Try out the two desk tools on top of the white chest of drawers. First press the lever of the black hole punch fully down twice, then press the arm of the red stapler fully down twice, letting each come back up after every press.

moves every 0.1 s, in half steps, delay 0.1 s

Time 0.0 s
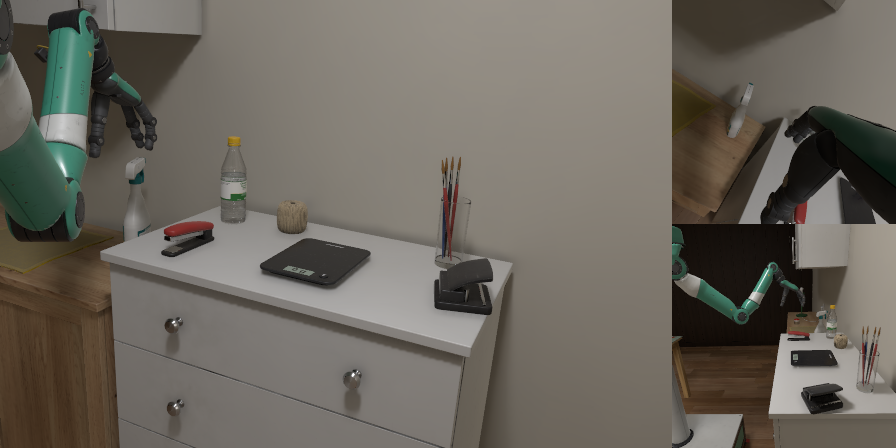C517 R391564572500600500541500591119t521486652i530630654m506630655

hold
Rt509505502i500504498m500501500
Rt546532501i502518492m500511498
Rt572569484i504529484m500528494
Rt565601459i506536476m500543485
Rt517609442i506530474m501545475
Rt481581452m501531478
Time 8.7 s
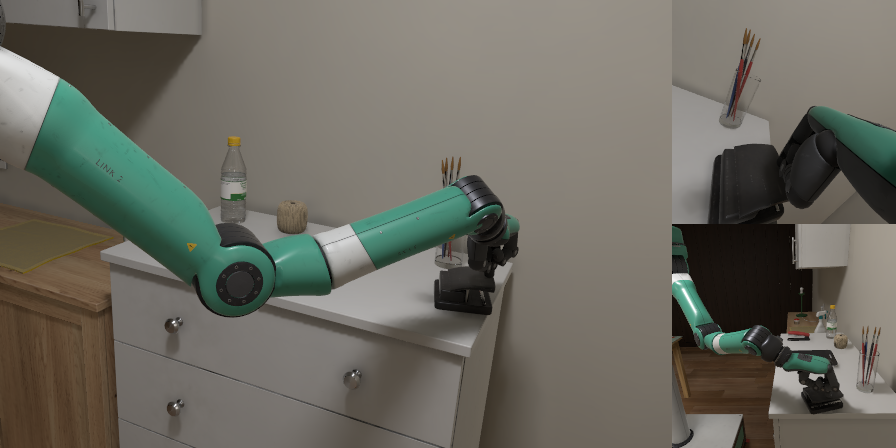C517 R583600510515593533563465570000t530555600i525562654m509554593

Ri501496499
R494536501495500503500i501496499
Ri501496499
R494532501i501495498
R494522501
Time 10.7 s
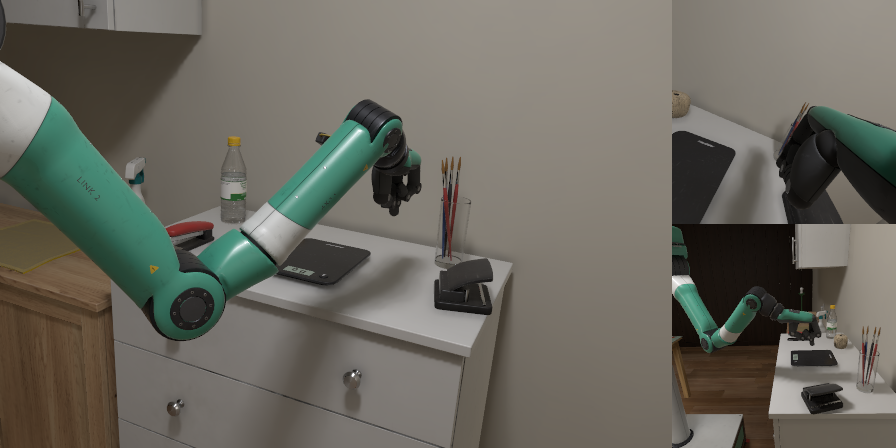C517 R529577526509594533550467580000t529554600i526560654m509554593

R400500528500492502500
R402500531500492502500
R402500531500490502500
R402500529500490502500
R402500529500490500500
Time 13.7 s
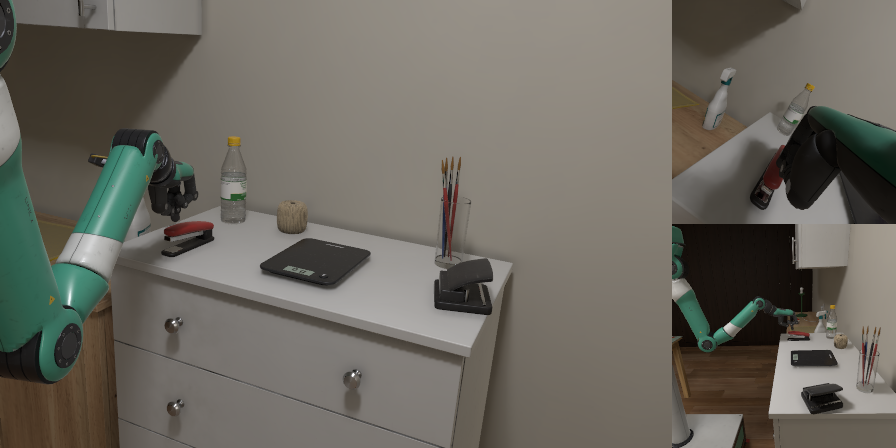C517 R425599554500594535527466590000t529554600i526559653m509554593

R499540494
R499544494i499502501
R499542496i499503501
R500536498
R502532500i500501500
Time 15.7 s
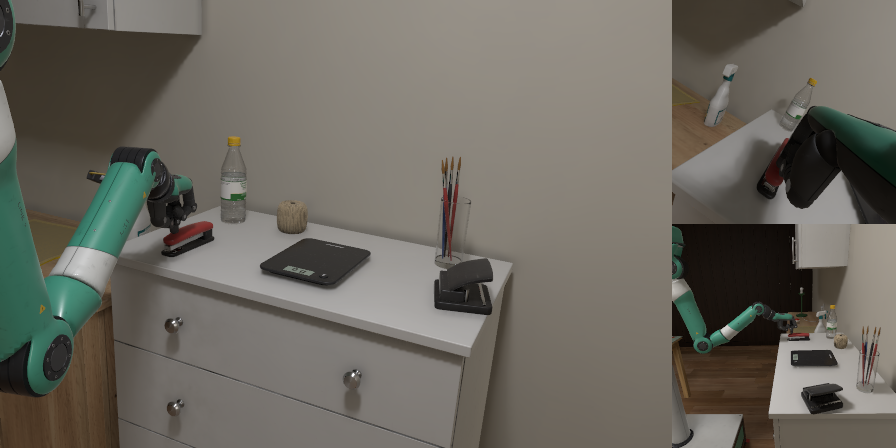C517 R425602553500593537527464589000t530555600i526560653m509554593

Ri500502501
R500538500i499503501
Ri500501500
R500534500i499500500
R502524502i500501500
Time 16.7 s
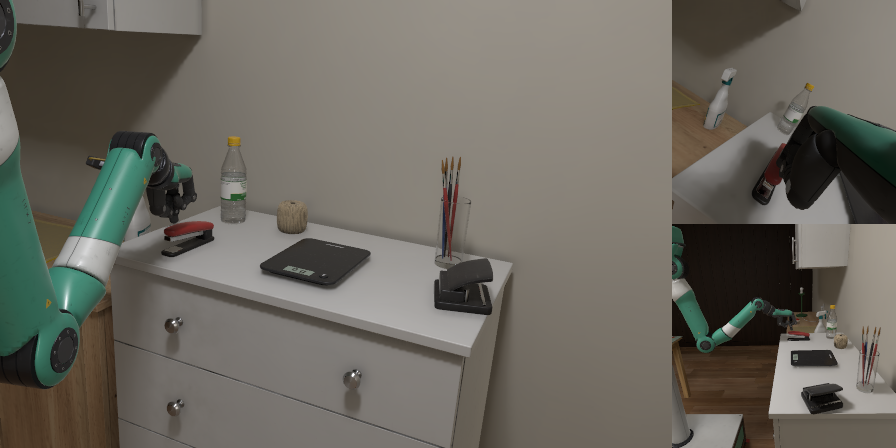C517 R424589552500594535527466590000t529554600i526560654m509554593

R488404464
R483416444
R480434436
R480452438
R485468453
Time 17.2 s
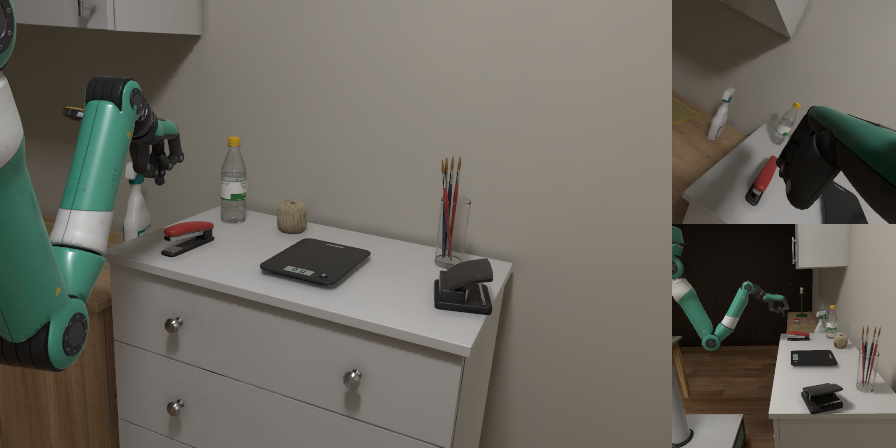C517 R420570537500593536527466590000t529554600i526560654m509554593

R491482470
R496492485
hold
hold
hold
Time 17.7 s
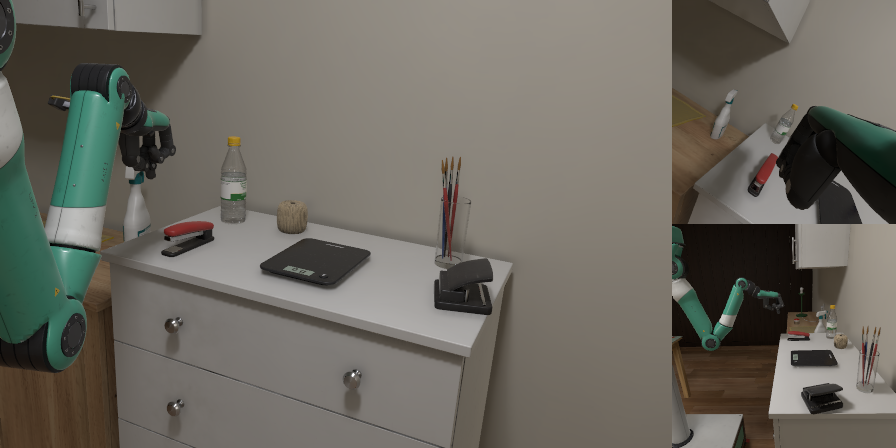C517 R419568534500594535527467590000t529554600i526560654m509554593

Rt500501502i499505501m500500501
Rt499499520i499515504m499501514
Rt496478546i499541505m498513538
Rt492444551i502555502m497548556
Rt494438533i504555496m498572546
Ri505536495m499563524
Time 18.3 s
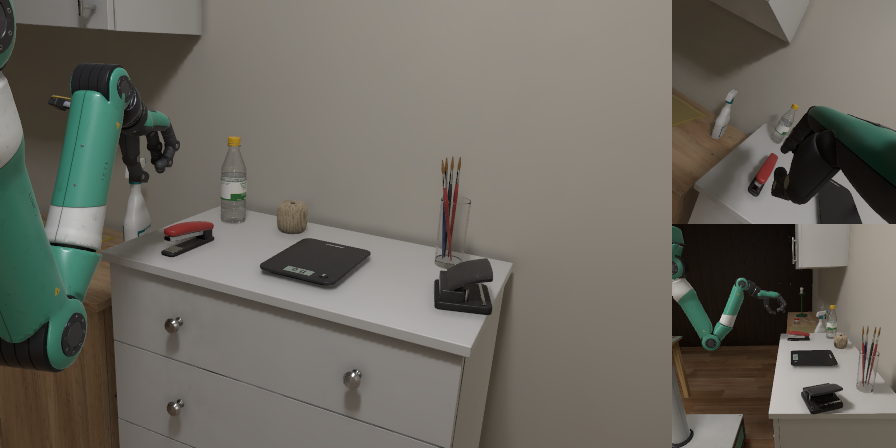C517 R419568534500594535527467590073t522509654i527612658m506594650

Rt499478498i503518496m500534505
Rt499490498m500512500
hold
hold
hold
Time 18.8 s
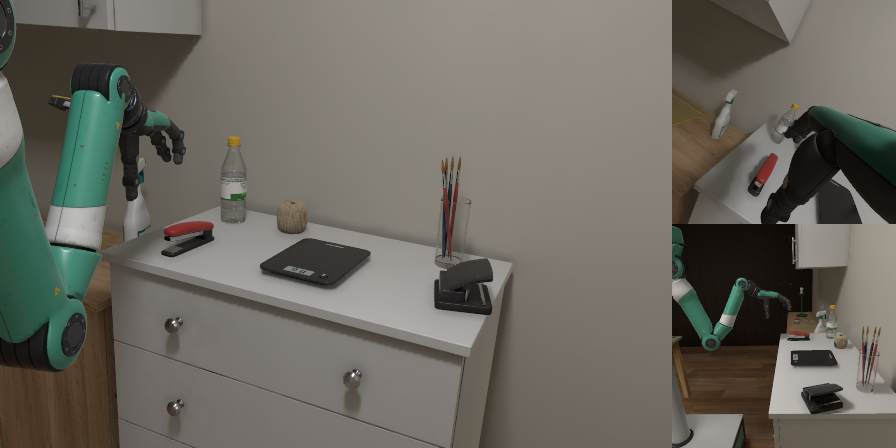C517 R419568534500594535527467590119t521486652i530627654m505630655

hold
hold
hold
hold
hold
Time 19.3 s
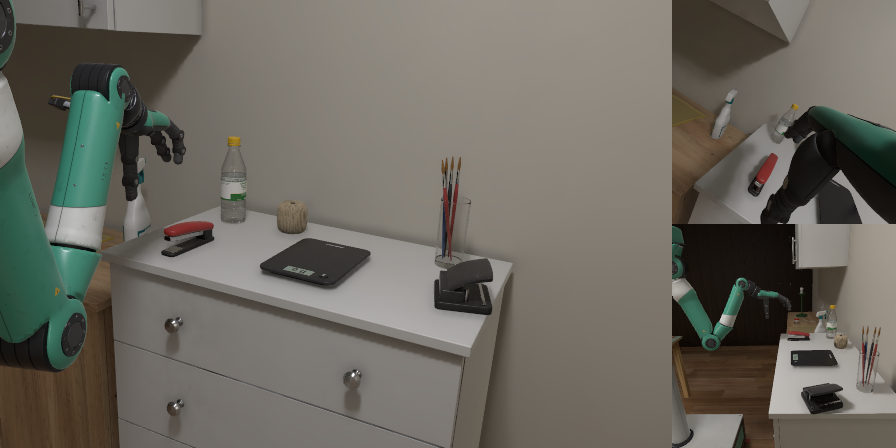C517 R419568534500594535527467590119t521486652i530627654m505630655

hold
hold
hold
hold
hold
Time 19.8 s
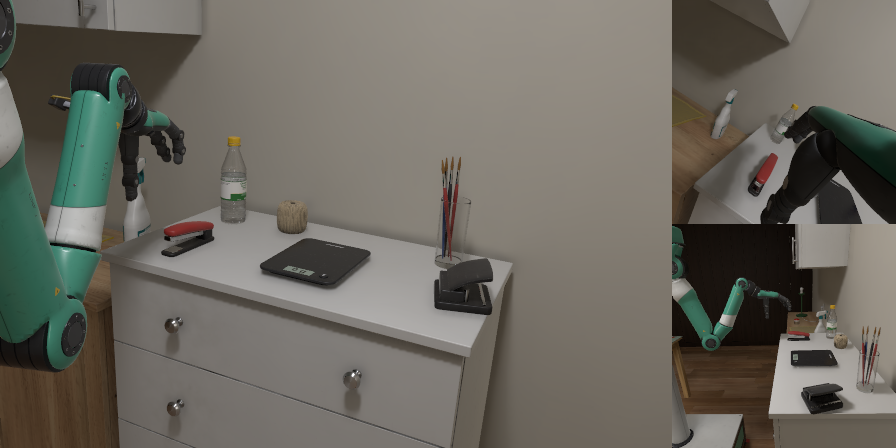C517 R419568534500594535527467590119t521486652i530627654m505630655

done
